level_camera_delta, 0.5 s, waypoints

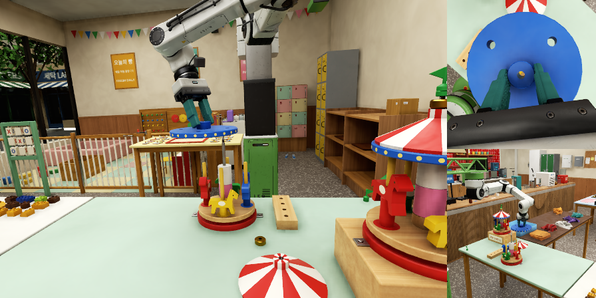R -62 53 669, 28 91 -30, -72 -1 -70, 39. Base. Camera 382, -1 20 98, 100 5 0

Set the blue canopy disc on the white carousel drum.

R551505586501501499461 B500500500
